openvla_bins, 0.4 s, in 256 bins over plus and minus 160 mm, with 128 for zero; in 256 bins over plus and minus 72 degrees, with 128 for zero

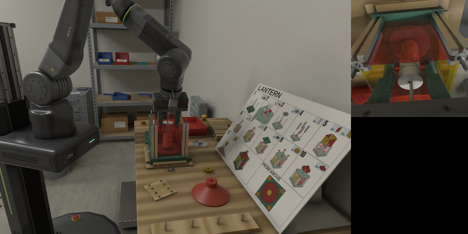R -25 28 779, -8 80 60, -98 4 -18, 45. Base. Camera 406, 3 -95 -32

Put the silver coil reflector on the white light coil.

130 68 108 128 128 128 104 128 128 128
